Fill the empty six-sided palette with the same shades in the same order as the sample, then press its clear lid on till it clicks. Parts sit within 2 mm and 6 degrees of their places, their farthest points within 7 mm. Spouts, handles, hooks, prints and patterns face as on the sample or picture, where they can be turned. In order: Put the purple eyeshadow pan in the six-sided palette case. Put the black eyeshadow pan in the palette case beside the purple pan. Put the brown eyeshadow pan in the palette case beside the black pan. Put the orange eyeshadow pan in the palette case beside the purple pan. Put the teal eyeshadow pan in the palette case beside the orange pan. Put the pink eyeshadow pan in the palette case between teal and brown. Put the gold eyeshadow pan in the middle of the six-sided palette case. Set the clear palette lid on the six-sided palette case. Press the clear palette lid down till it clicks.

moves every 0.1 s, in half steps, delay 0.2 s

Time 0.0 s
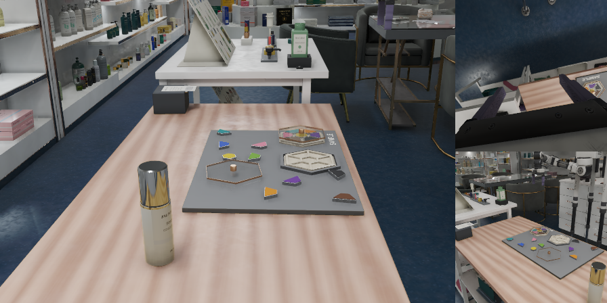C520 R622548657500600500490500400110e705504690

hold
B503500503
B512501511
B524503523
B536504535
B547506546
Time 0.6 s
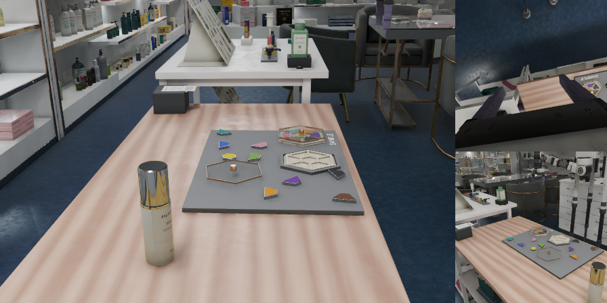C520 R619547655500600500492500400110e702504689

B556507555
B563509561
B567510566
B570510568
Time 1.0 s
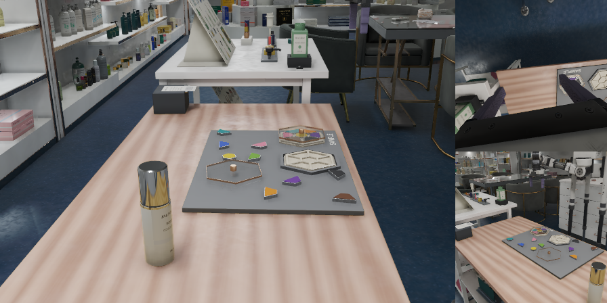C520 R592548633500600500506500400110e674505680

B570510569
B568510566
B563509562
B556508556
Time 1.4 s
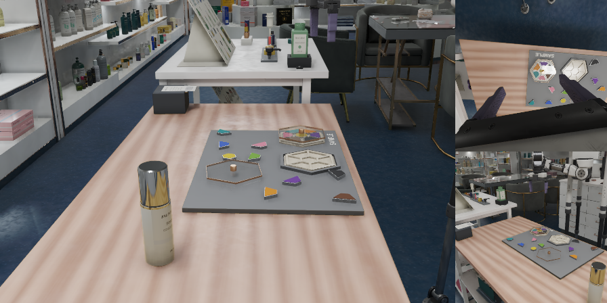C520 R556548592500600500527500404110e622504652

B548506548
B538505537
B526503525
B514502513
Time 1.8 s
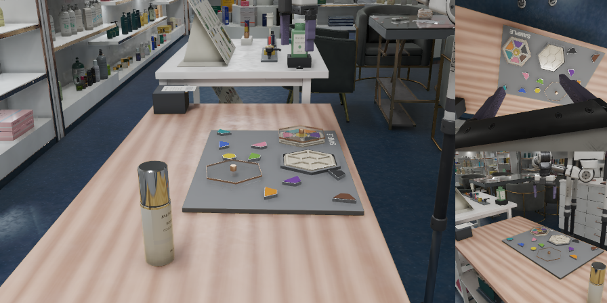C520 R540548563500600501539500408110e600504634

hold
hold
hold
hold
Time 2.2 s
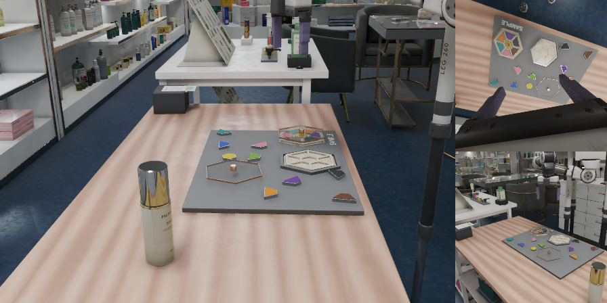C520 R536548555500600501542500409110e591504625

hold
R499506496500500500460
R500516487500498500460
R499540466500494500460
R498566444500492500500
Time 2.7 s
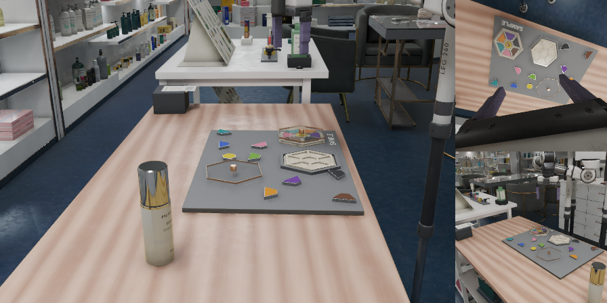C520 R536548556500600500542500409110e591505626

R496594422500490500500
R495612408500486500460
R497624400498484501460
R497630397498484501472
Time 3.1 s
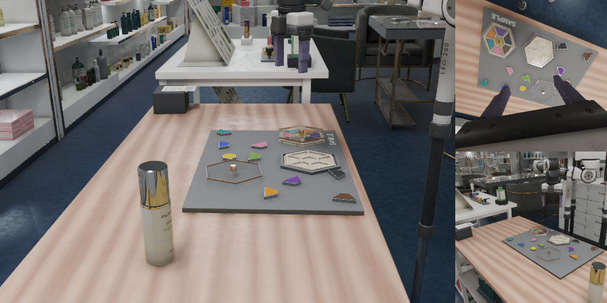C520 R536560545500600500546500411081e584510621

R495632398498486501500
R495632401500486500500
R497620414500488500500
R497600430498490501500
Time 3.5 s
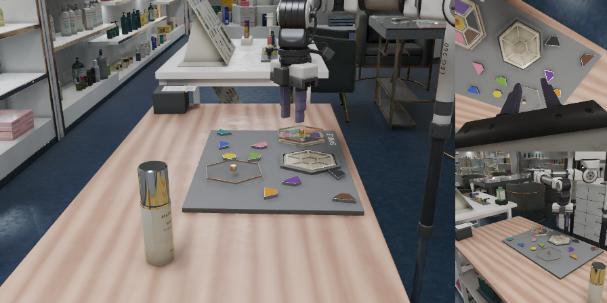C520 R535586525500600500556500417039e570522609

R498566454498494501500e481542462
R499538476e490526477
R498516491e498512494
Re500502500
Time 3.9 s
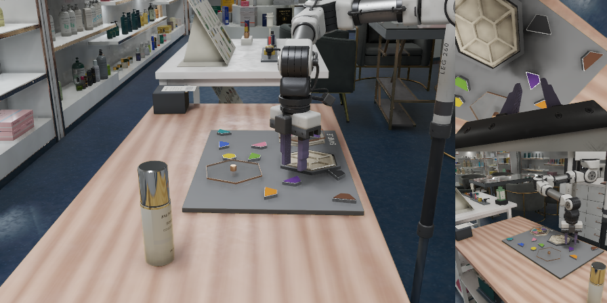C520 R535606511501600500561500421039e562532596

hold
hold
hold
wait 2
R500504500
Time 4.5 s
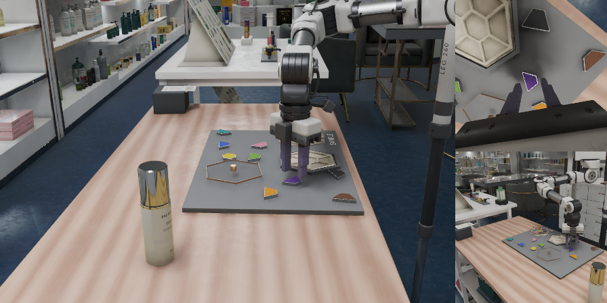C520 R534608509500600500561500421039e561534595

R500508500
R500512500
R499512498
R499512498
R499512498
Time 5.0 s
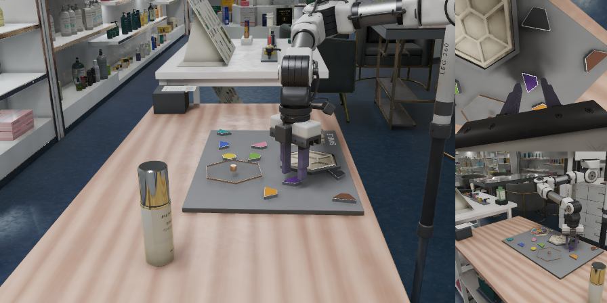C520 R534610509500600500561500421039e561534594

R498512501
R500510500
R500510500
R500510500
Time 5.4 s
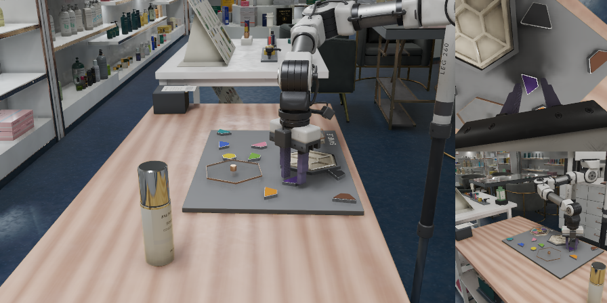C520 R534612509500600500561500421039e561535594

R500512500
R500512500
R500512500
R500500500
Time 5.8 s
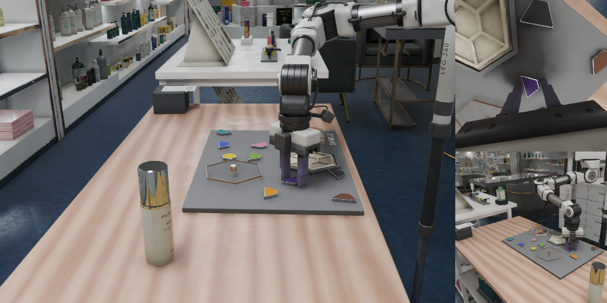C520 R534614509500600500561500421039e561536594

hold
hold
hold
hold
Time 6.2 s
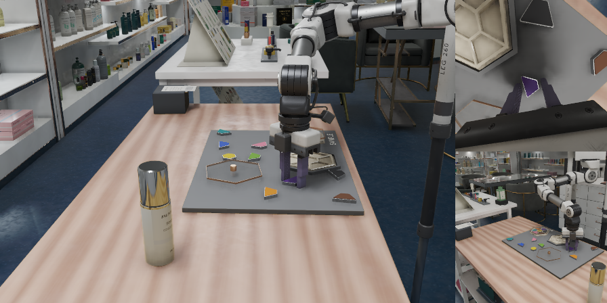C520 R534614509500600500561500421039e561536594

hold
R501494502
R501490502
R500490500
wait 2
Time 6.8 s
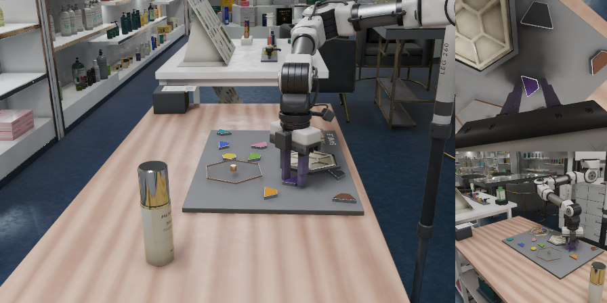C520 R534613510500600500561500421039e561536594

hold
R501500502
R504500502500502500497
hold
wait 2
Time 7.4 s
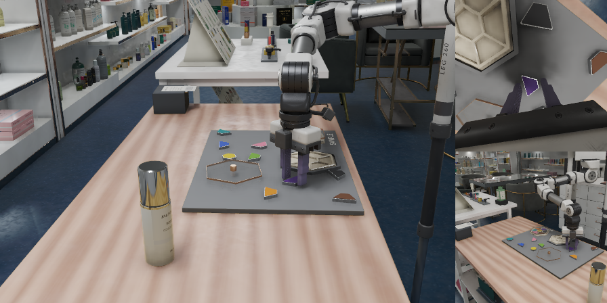C520 R535613510500600500561500421039e561536594

R500500500500500500497
hold
R500500500500500500497
hold
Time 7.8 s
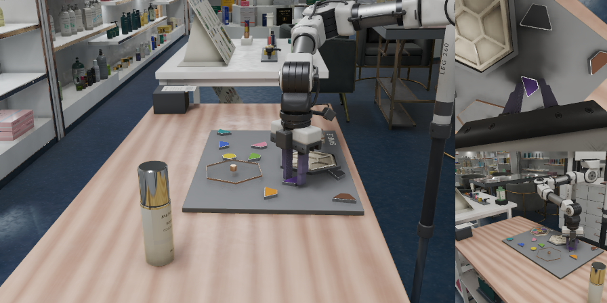C520 R535613510500600500561500421033e561536594

R500500500500500500497
hold
R500500500500500500497
hold
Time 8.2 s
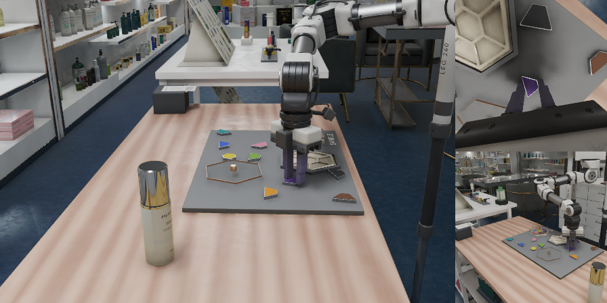C520 R535613510500600500561500421027e561536594

R500498500500500500497
R500488500500500500497
R500476500
R501462502500504500497
R505454506500512500500
R511458517500532500500
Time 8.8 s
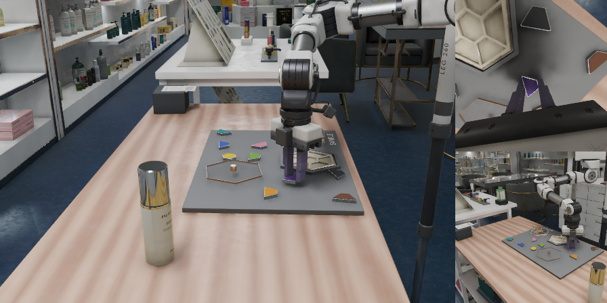C520 R535610510500600500561500420027e561533595

R518468527500554500500
R525484536500578500500e525504539
R530494543500592500500e530514543
R533500547500600500500e535518546
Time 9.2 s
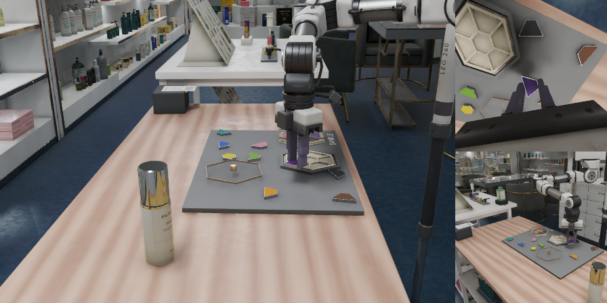C520 R537603513500600500543500410027e563530598

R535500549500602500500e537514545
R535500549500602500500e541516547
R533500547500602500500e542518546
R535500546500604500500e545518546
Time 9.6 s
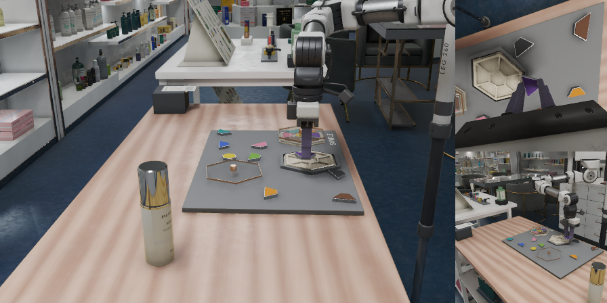C520 R543602522500600500478500402027e570533608

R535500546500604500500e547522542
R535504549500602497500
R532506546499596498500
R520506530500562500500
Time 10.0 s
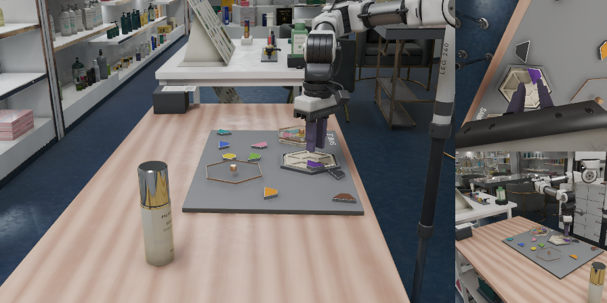C520 R550602531499600500419499441024e579537617

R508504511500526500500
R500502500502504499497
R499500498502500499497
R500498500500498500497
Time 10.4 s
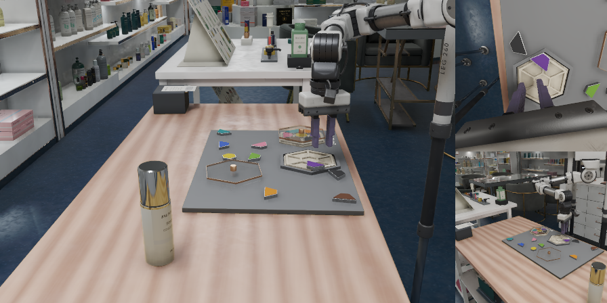C520 R555603537500600500402500482024e586540622

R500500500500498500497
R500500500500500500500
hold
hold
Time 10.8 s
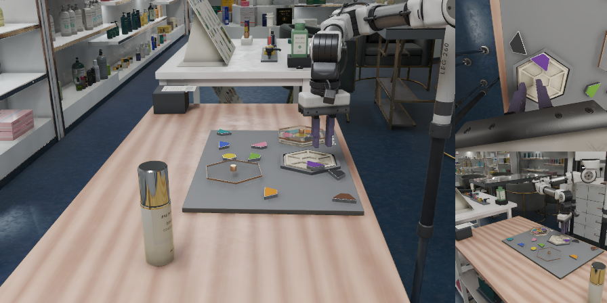C520 R555603537500600500402500482021e586540622

R496500495500490500518
R493500488500480500500
R487502480500464500500
R482504473500450500500
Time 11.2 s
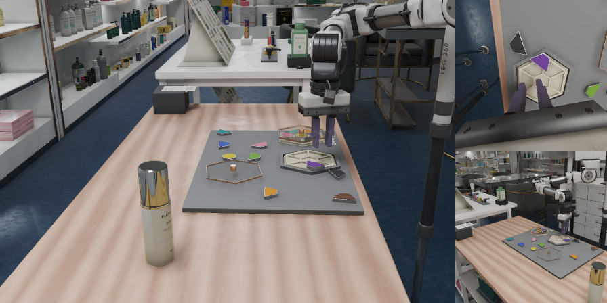C520 R554603537500600500402500480021e585539622

R480506470500438500500
R480506467498436501500e469492473
R483510471498444501500e475502474
R486514475500456500500
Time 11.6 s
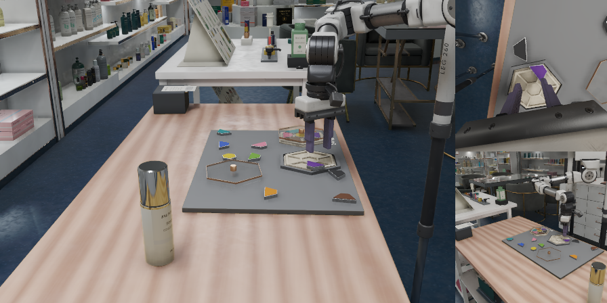C520 R551603532500600500413500450039e580537618

R491518484500472500500
R494520492500486500500
R498522497
R500520500
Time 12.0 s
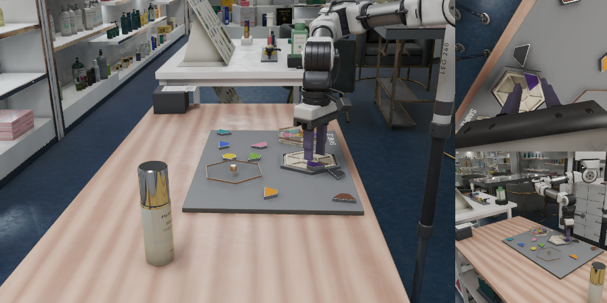C520 R548606527500600500433500425039e575537613

R501516502500500500500
R500508500
R500504500
hold
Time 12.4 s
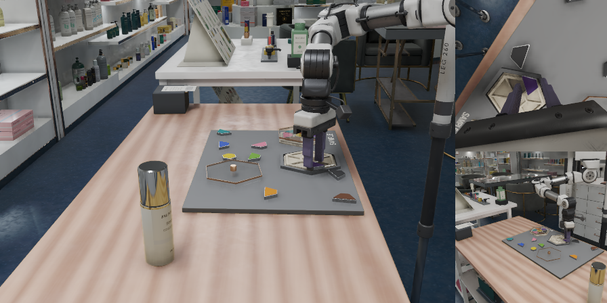C520 R548610527500600500435500424039e575539613

hold
hold
R500500500500500500497
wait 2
R500500500500500500497
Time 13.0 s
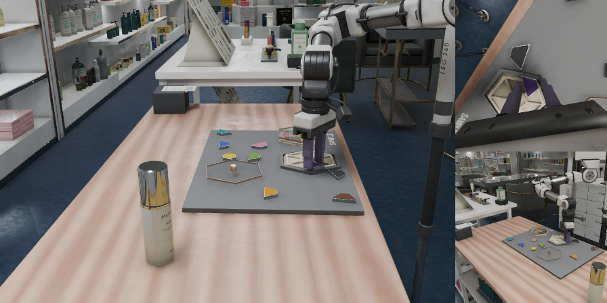C520 R548610527500600500435500424039e575539613

R500500500500500500497
R500500500500500500497
R500500500500500500497
R500500500500500500497
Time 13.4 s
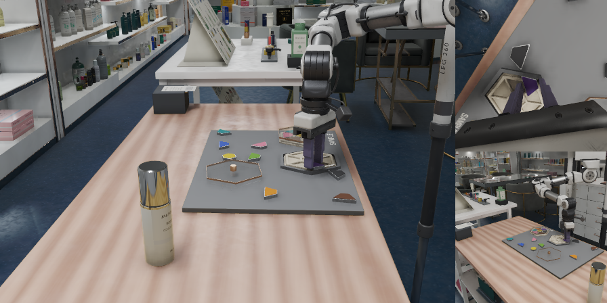C520 R548610527500600500435500424032e575539612

R500500500500500500497
R500500500500500500497
R500500500500500500497
hold
R500498500500500500497
R500494500
R501486502500502500497
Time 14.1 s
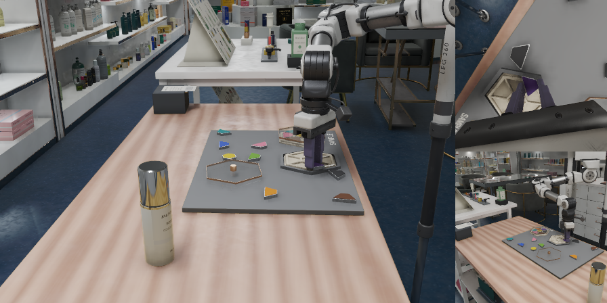C520 R548610527500600500435500424027e575539612

R502482503500508500500
R507480512500524500500
R515484524500546500500
R523490537500570500500e539514535
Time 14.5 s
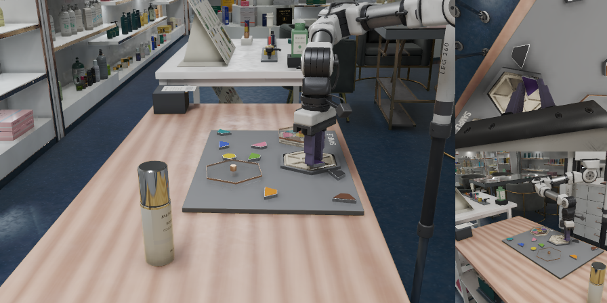C520 R548608527500600500433500425027e575538613

R531496547500590500500e553524543
R532500549500594500500e557526542
R528502544500584500500e552522536
R521502531500564500500e541516527
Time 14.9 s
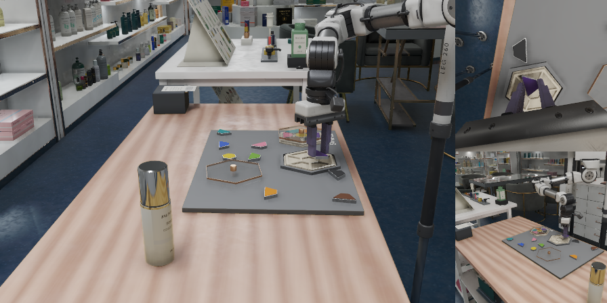C520 R553606534500600500408500461027e582540619

R512502519500538500500e525510516
R506502508500518500500e511506504
hold
hold
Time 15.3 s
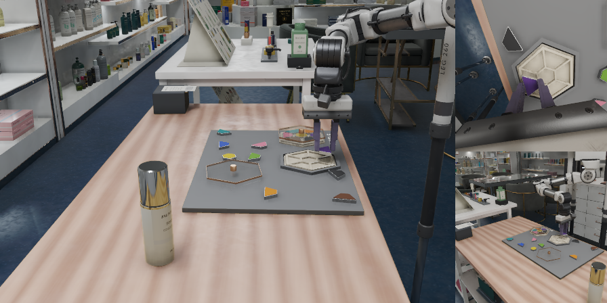C520 R557606541499600500400499506027e591544625

hold
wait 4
R499506498
R499512498
R500518497
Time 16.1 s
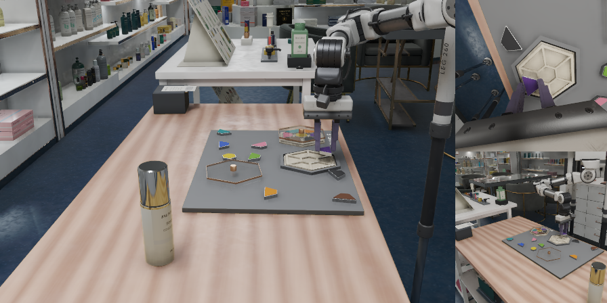C520 R557606541500600500400500509027e591544625

R499518498
R499516498
R500514500
R500512500
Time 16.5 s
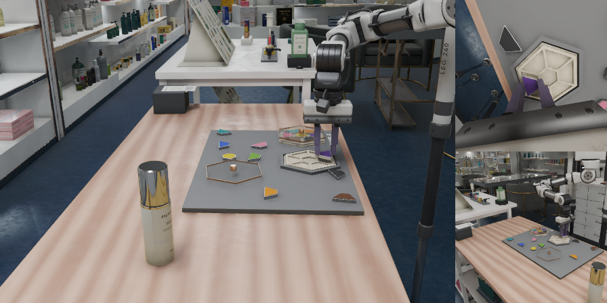C520 R557610540499600500400500509027e591546624

R500508500
hold
R500502500
hold
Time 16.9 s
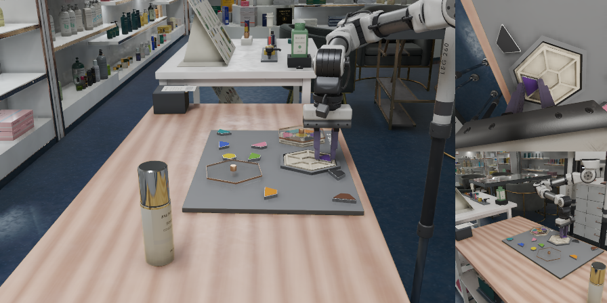C520 R557612540500600500400500509027e591546624

hold
hold
R500500500502500499506
hold
R500500500500500500500
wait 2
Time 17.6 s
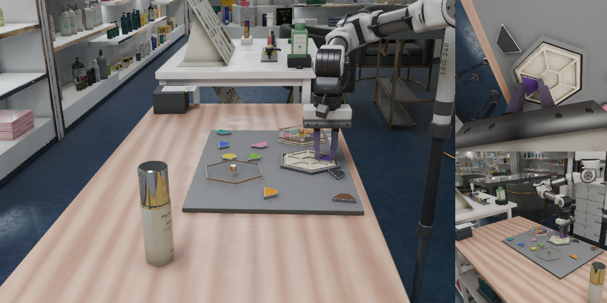C520 R557612540500600500400500509027e591546624

hold
R500498500
R500490500
R499480498500500500506
R500470493500496500500
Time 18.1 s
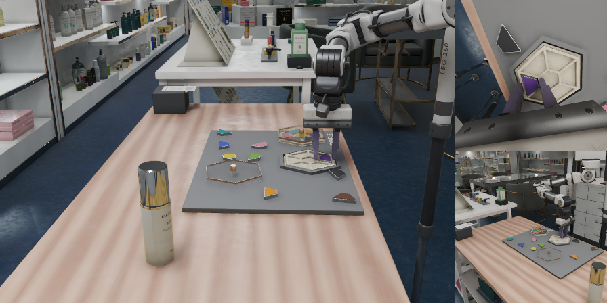C520 R557611540500600500400500509033e591546624

R504466482500490500500
R510474457500478500500e462492473
R515486431500466500500e443502455
R517502417500458500500e434508440
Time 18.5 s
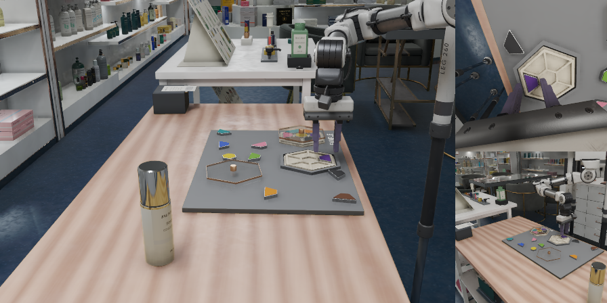C520 R558605536500600500400500502039e587543622

R515510418500458500500e436508436
R511512442500470500500
R507508467500484500500
R503504488
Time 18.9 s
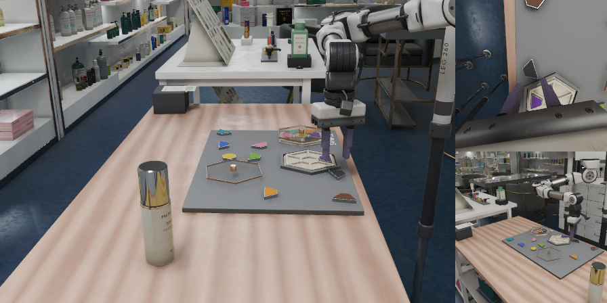C520 R561606521500600500403500475039e575544611

R502502496499498498500
R500502500
hold
hold
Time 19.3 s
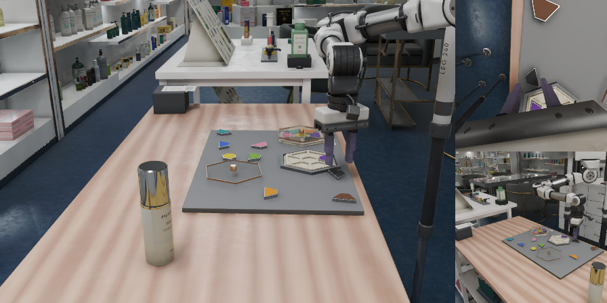C520 R561607520500600500404500472039e574545609

R499508498
R499516496
R501524494
R501526494
R500520497
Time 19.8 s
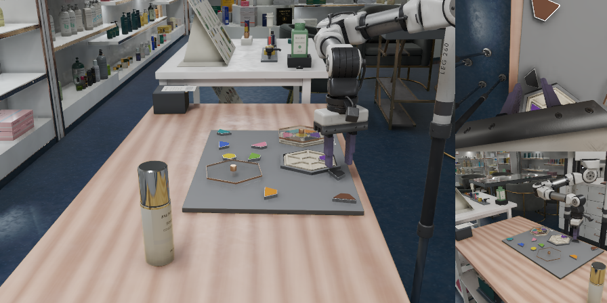C520 R561608519500600500404500472039e574545609

R500514500
hold
hold
hold
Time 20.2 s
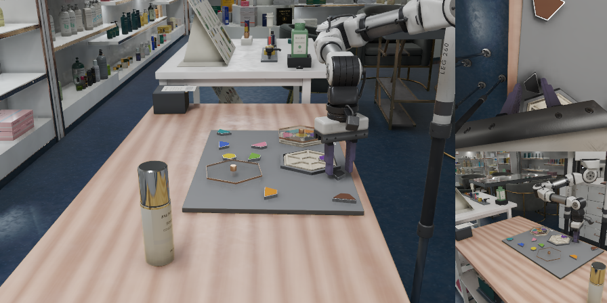C520 R561613519500600500404500472039e574547608

R500500500501500502497
hold
hold
hold
R500500500500500500497
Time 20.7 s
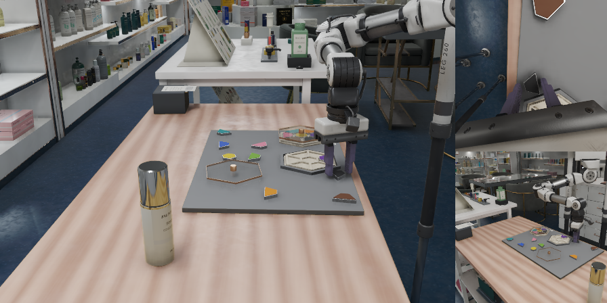C520 R561613519500600500404500472038e574547608

hold
R500500500500500500497
hold
R500500500500500500497
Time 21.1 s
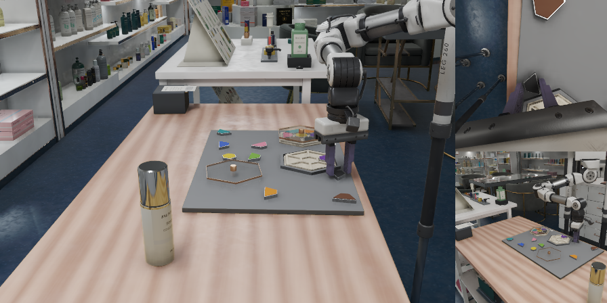C520 R561613519500600500404500472030e574547608

hold
R500500500500500500497
hold
R500494500500500500497
R500484500500500500497
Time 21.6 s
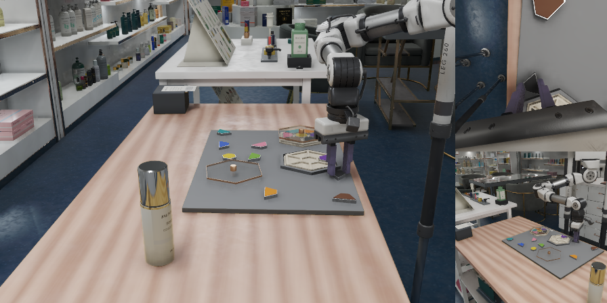C520 R561613519500600500404500472027e574547608

R498470501500498500500
R498458501500492500500
R495456506500476500500e499476508
R491462512499452498497e502472513
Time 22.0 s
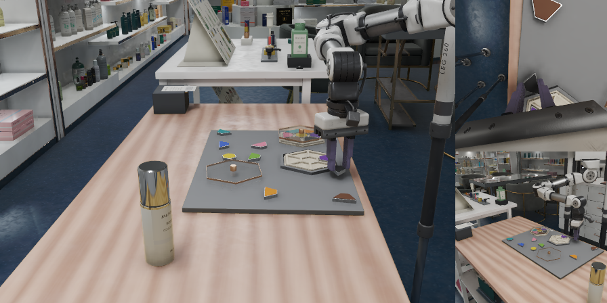C520 R561609519500600500404500472027e573546608

R486474521500428500500e507466520
R482488526500408500500e509460521
R480496530500396500500e511460522
R479500531500392500500e513464520
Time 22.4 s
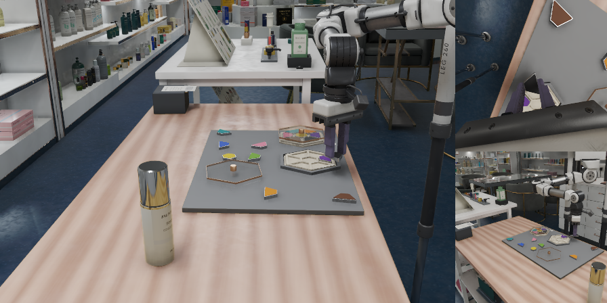C520 R559602522500600500427500432027e574538612

R479502531500390500500e514466522
R480506530500390500500e512470516
R482510529500398500500e513474518
R484512525500412500500e510484510
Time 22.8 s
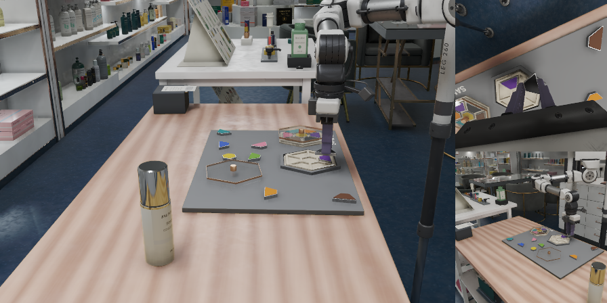C520 R555602528500600500484500401027e576532615

R488514517500436500500
R493514510500462500500
R496512505500482500500
R500508503
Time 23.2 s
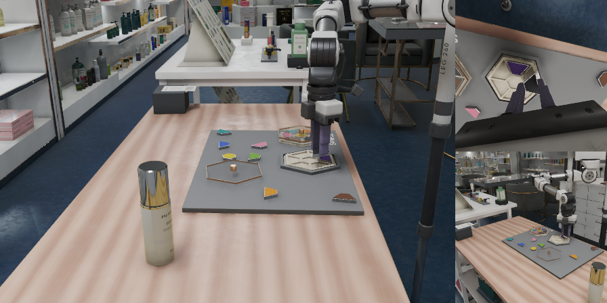C520 R552605532500600500538500407027e578529617

R500506500
hold
hold
hold
